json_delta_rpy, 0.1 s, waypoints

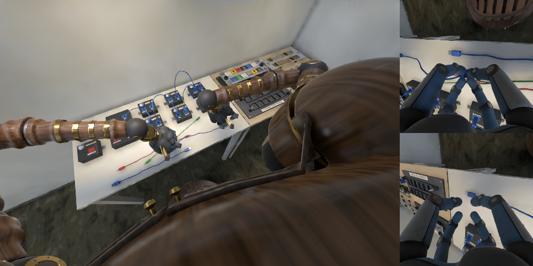R 423 -378 103, 4 -53 -85, 67 65 -37, 36, tips 0 -28 179, 28 0 179, 0 28 179, -28 0 179. L 423 -39 61, 0 -37 -93, -71 65 -26, 14, tips 0 15 176, 19 4 178, -3 -18 177, -14 0 175. Base. Camera 93 -31 759, 42 -21 -88, -46 -89 0

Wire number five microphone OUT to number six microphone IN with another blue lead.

{"right": {"position": {"x": -0.9, "y": 13.5, "z": -5.8}, "rotation": {"roll": -7.3, "pitch": -0.1, "yaw": 0.0}, "thumb": {"thumb_x": 0.0, "thumb_y": -0.1, "thumb_z": 0.0}, "index": {"index_x": 0.1, "index_y": 0.0, "index_z": 0.0}, "middle": {"middle_x": 0.1, "middle_y": 0.1, "middle_z": 0.0}, "ring": {"ring_x": -0.2, "ring_y": 0.0, "ring_z": 0.0}}, "left": {"position": {"x": -0.6, "y": -3.2, "z": 1.0}, "rotation": {"roll": -5.6, "pitch": 0.1, "yaw": 0.0}, "grip": 0.00, "thumb": {"thumb_x": 0.0, "thumb_y": 0.7, "thumb_z": 0.4}, "index": {"index_x": -5.0, "index_y": -3.3, "index_z": -2.3}, "middle": {"middle_x": 3.0, "middle_y": 5.0, "middle_z": -1.5}, "ring": {"ring_x": -0.2, "ring_y": 0.0, "ring_z": -0.2}}, "base": {"forward": 0.1, "left": -0.2, "turn_left": 0.0}}
